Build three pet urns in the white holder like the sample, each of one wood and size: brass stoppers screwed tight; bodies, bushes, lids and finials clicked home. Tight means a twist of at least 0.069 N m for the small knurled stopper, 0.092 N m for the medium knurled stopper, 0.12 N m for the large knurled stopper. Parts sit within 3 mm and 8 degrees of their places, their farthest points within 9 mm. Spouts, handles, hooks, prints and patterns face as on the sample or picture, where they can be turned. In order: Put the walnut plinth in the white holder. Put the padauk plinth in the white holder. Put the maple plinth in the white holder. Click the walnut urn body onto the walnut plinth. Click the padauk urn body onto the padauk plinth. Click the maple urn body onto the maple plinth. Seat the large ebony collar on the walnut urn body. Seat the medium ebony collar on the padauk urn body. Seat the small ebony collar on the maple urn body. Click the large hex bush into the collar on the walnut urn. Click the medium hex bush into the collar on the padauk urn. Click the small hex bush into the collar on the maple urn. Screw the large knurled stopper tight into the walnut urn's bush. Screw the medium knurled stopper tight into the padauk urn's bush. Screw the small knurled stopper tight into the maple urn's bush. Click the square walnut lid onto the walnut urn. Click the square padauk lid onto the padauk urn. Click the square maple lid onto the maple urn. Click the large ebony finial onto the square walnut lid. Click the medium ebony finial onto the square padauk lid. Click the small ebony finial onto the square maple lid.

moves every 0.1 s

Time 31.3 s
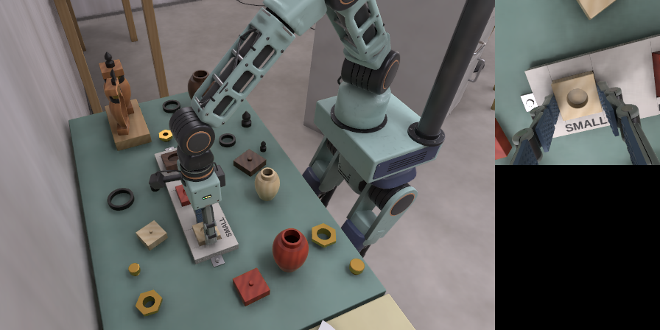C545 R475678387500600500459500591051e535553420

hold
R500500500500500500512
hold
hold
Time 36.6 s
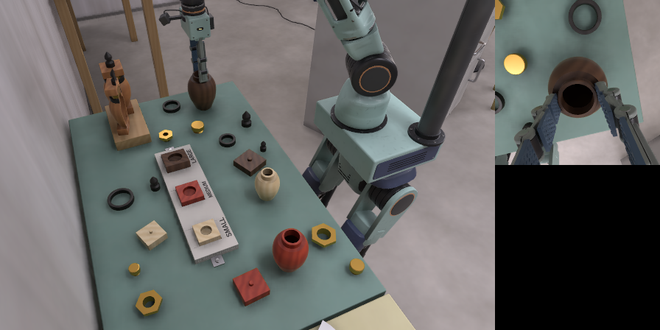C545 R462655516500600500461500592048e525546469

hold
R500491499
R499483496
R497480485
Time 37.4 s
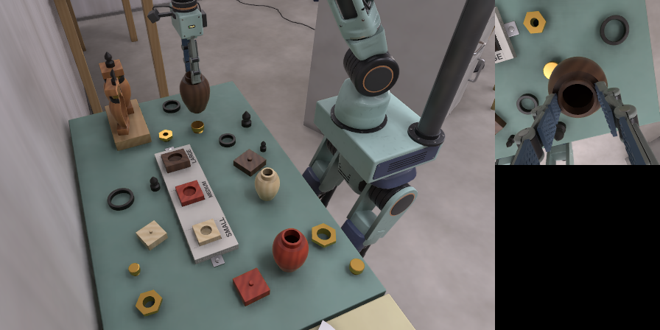C545 R459645497500600500461499592048e532542462

R491493451e506498482
R490493451
R490492451
R490492451
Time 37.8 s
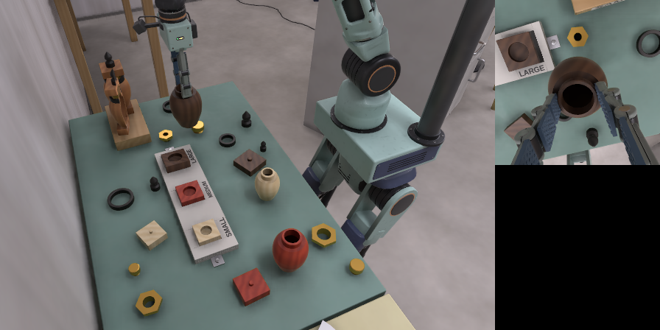C545 R455642475500600500461500592048e534541455

R490493452
R491493451
R491494453
R492495459
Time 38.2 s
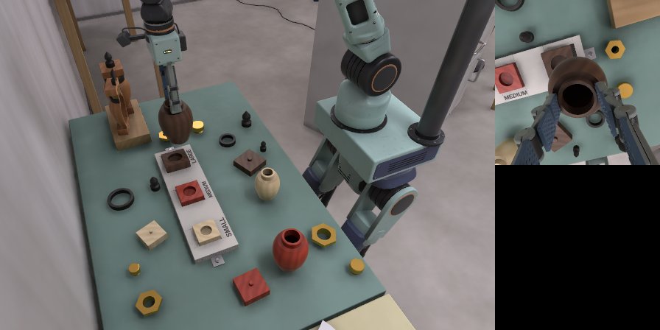C545 R451639457500600500461500592048e535542449

R493498467
R496505479500500500500
R498510490
hold
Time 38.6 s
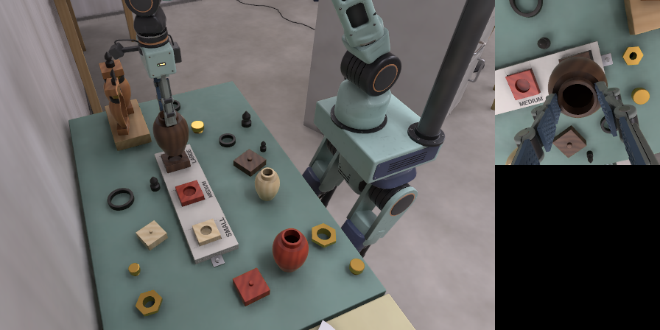C545 R449641446500600501461499592048e533543446

R500502500
hold
hold
R504500490
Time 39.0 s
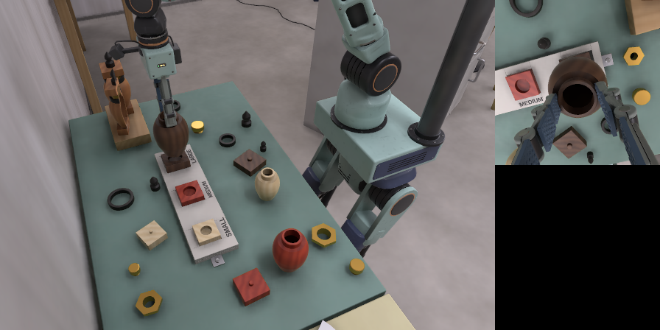C545 R449642446500600500461500592048e533543446

R508500480
R511500471
R512501468
R510508475
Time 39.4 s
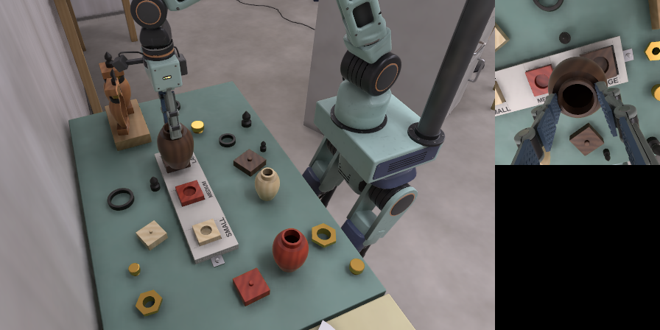C545 R454642434499600500461499592048e536542443

R507514484
R502516494499500499500
R499513501
R498508505
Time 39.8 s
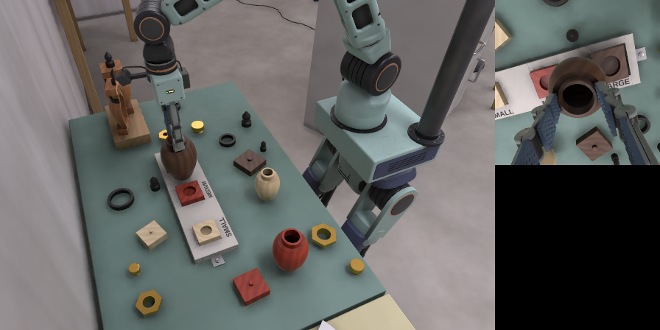C545 R455649432500600500461500592048e535543441

R498503506
R498500506
R498499505
R499499503
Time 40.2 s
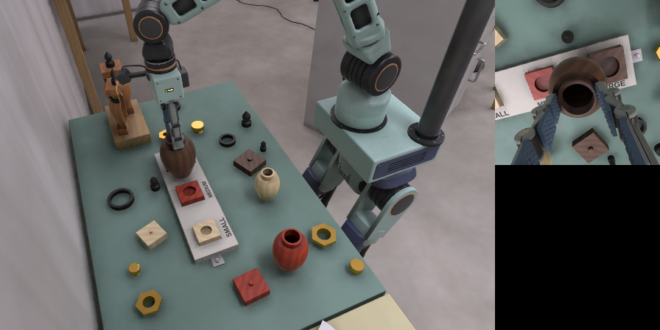C545 R454649434500600500461500592048e534543442

hold
hold
hold
R499492501
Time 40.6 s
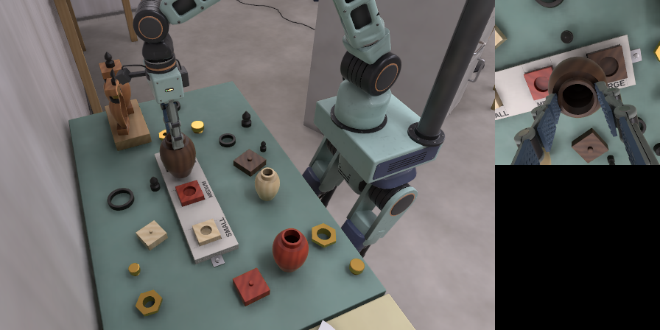C545 R454649434500600500461500592048e534543442

R498485503
R496482510
R493485518
R489491524
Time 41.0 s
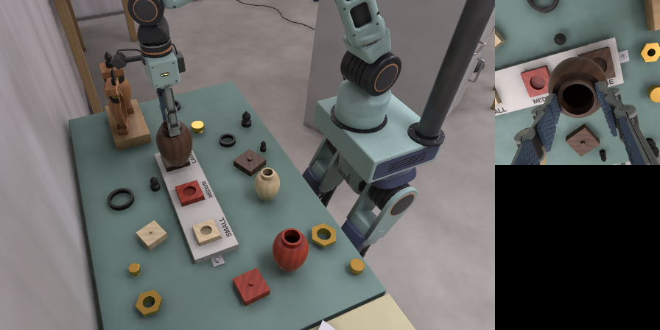C545 R452642439500600500461500592048e535543444

R487497527
R490500522
R494500515
R497499507
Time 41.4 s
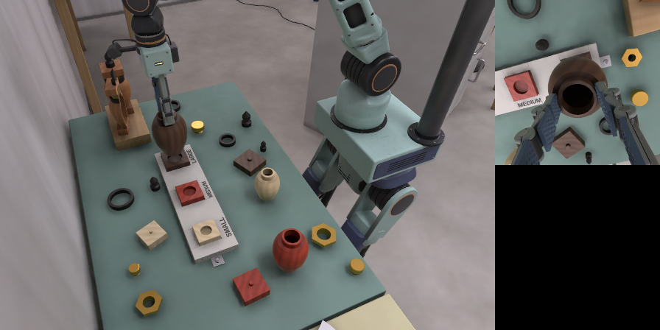C545 R448642448500600500461500592048e531544446

hold
R500500500
R500500500
R500501500
R500506500e499502495
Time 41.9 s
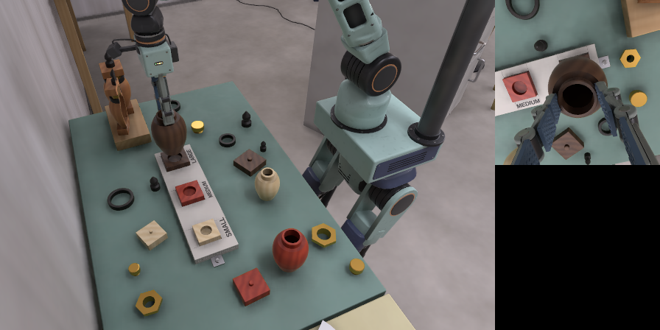C545 R448642448500600500461500592048e531544447

R500512500
R500513499
R500512500
R501510500
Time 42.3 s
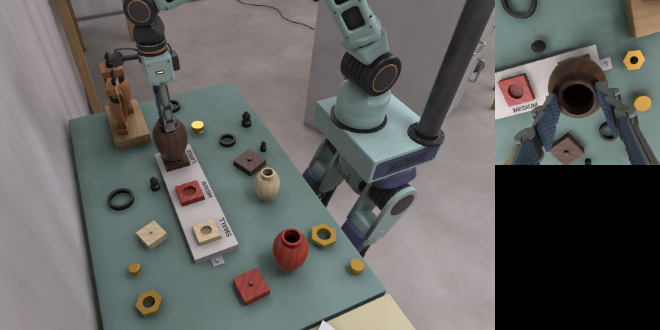C545 R448648448500600500461500592048e529545445

R501509500
R500509500
R500508500
R499509500
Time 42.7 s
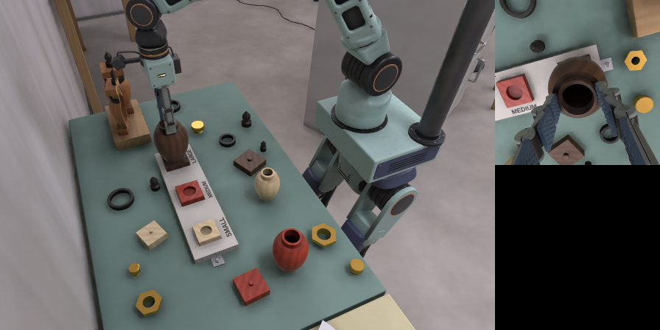C545 R448649448500600500461500592048e529546445

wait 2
R500509500
hold
R500512500
R500516500
R500518500
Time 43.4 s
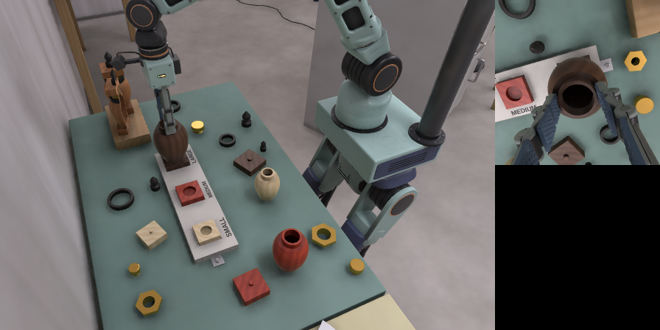C545 R448650448499600500461500592048e529546445

R500520500
hold
hold
R500509500
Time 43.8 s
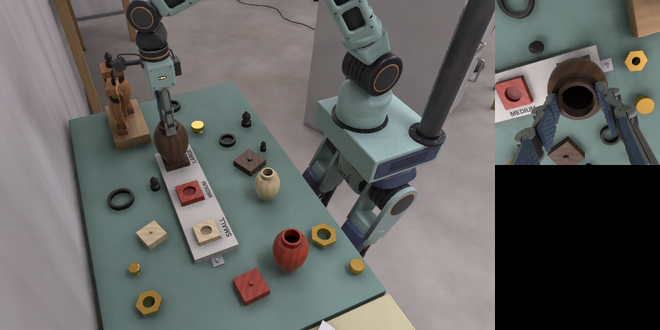C545 R448650448499600500461500592048e528546444

R500503500500499499514
R499501500
hold
R500501500
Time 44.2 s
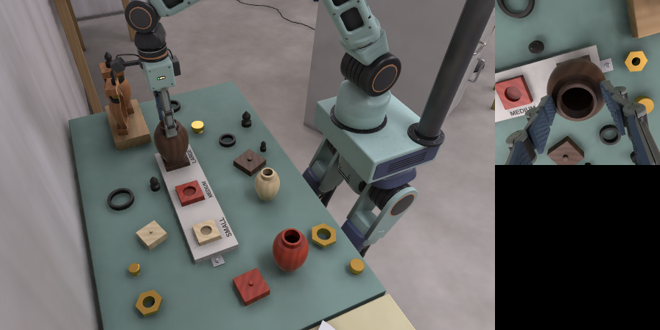C545 R448651448500600500461500592062e528546445

hold
hold
R501490499
R502480498
R508476492
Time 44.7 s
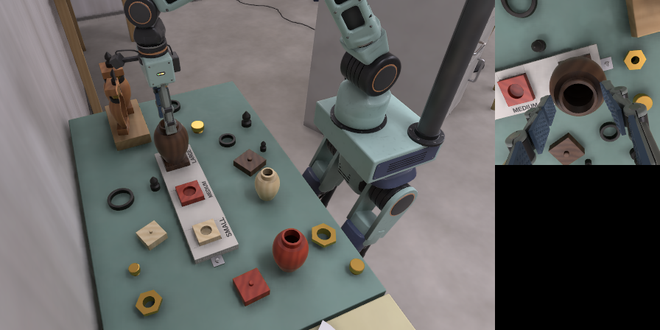C545 R448646448500600500460500592062e530545445

R514478484
R524488474
R531498466
R534505462
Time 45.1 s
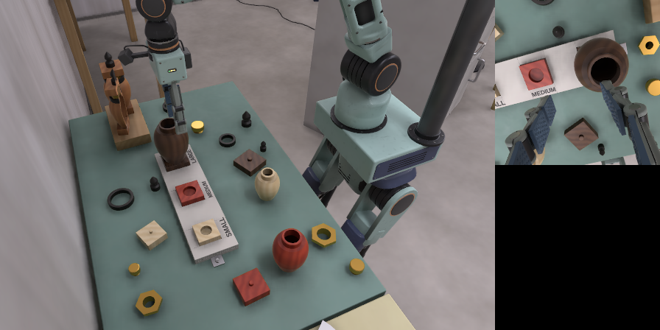C545 R456641439500600500460500592062e540540445

R534506462
R535506462
R535506463
R535506462
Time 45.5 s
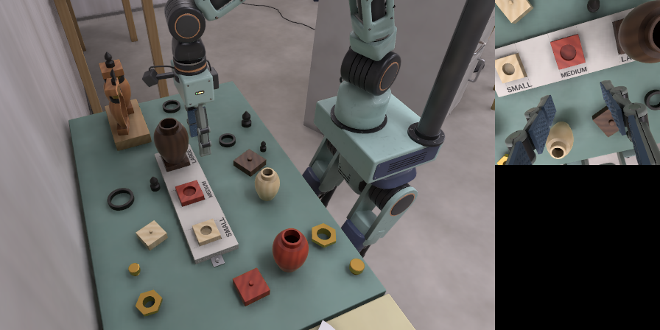C545 R473643421500600500460500592062e550537445

R534506462
R534506463
R534506463
R534505462500500500500
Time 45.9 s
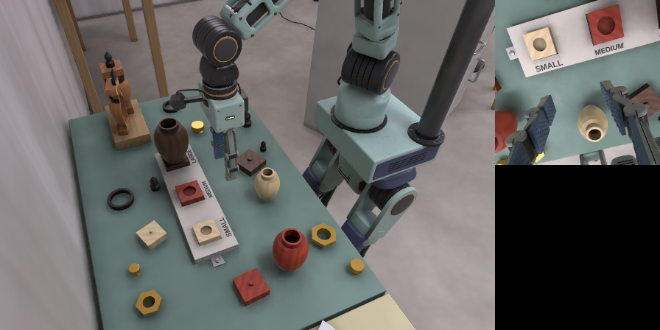C545 R488646405499600500460500592062e556535445

R535506462
R534506462
R534506463
R534506463500500499500
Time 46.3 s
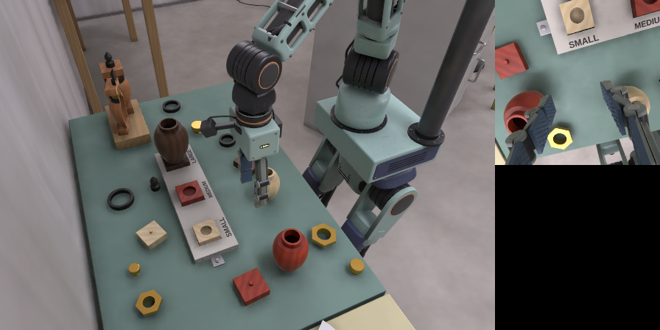C545 R504648388499600500460499592062e559536442

R534506463
R532506465
R529505468e507503485
R521503476
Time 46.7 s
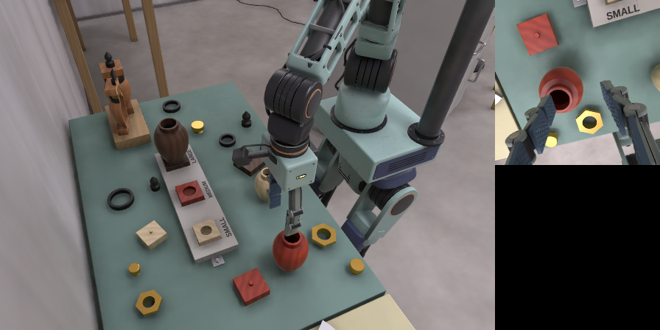C545 R518651373500600501460499592062e561537435

R513502485
R506501494
hold
hold
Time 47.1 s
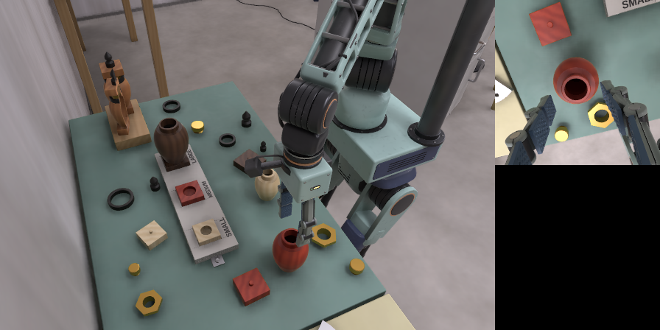C545 R522651369500600500460500592062e562537433

hold
hold
hold
R498510499
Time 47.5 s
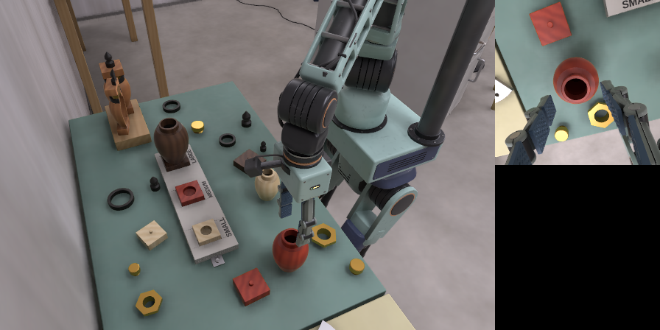C545 R522652369500600500460500592062e562537433

R497519498500499500500
R498521498
R500516499
R500508500
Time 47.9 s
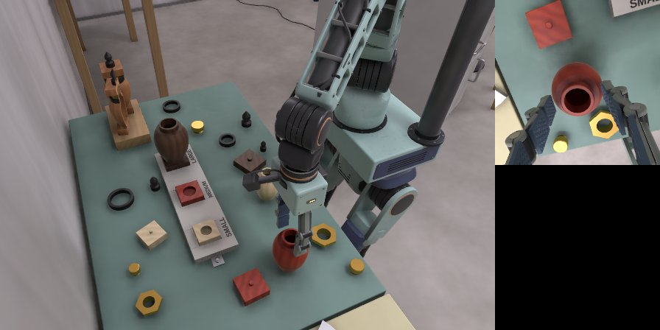C545 R521659368500600500459500591062e560539429

R500503500
hold
R500500500500500500468
R500500500
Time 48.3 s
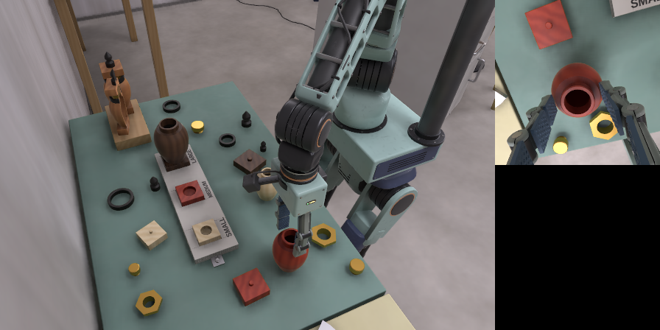C545 R521660368500600500459500591054e560540429

hold
hold
hold
hold
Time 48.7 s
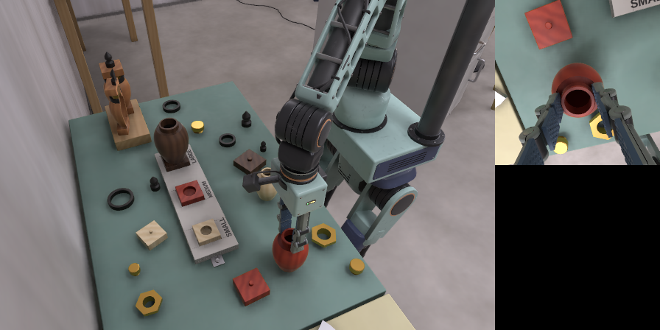C545 R521660368500600500459500591040e560540429

hold
hold
R499491501
R497482503
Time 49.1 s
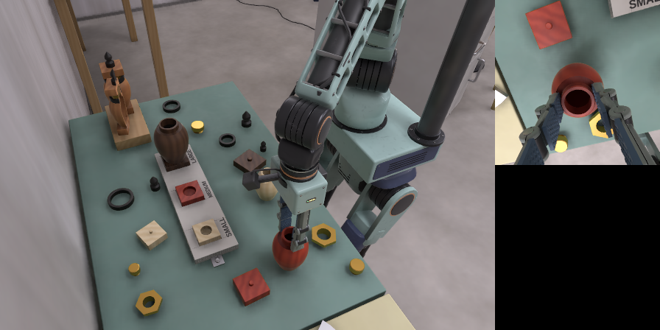C545 R521658369500600500459500591040e560539429

R488481510
R478485518
R468490526
R463493531
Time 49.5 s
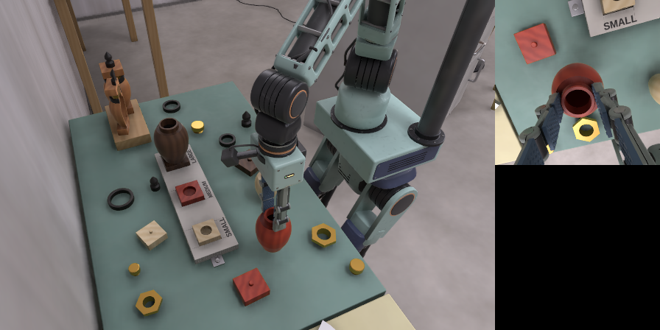C545 R510652378500600500459500591040e559537435

R461496532
R461496532
R461496532
R461496533
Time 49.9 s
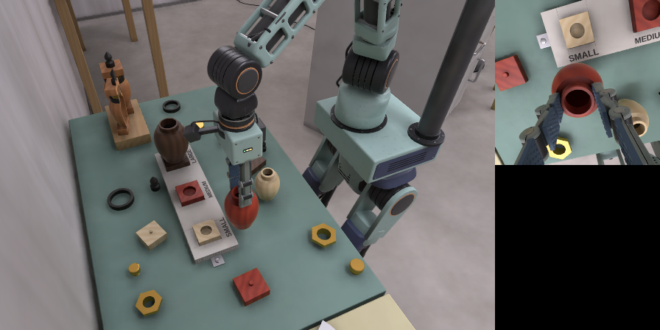C545 R493650391500600500459500591040e554537438

R460496533
R460495532
R461496533
R461496533
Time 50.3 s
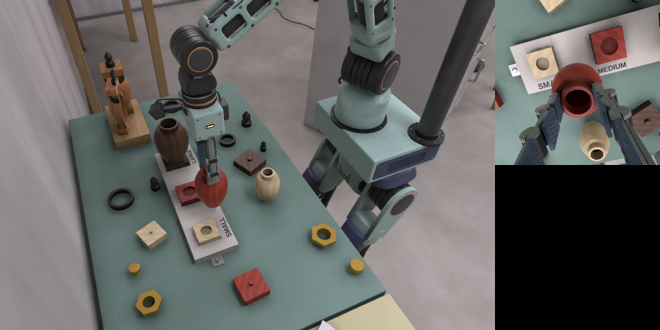C545 R475648406500600500459500591040e547539439

R463496530
R467496527
R476497520500500501500
R485498513
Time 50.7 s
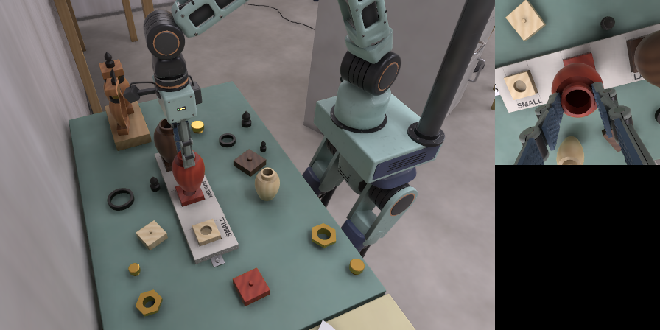C545 R463647415500600500460500591040e540542439

R493499506
hold
R500500500
hold
R500501500
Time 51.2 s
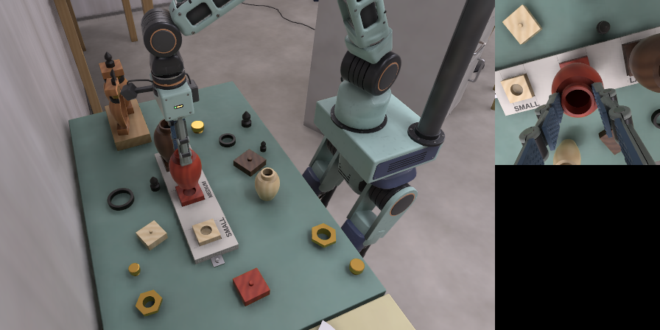C545 R461647417500600500460499591040e539542439

R500506499
R500512499
R500514499e497504494
R500512500e497503494
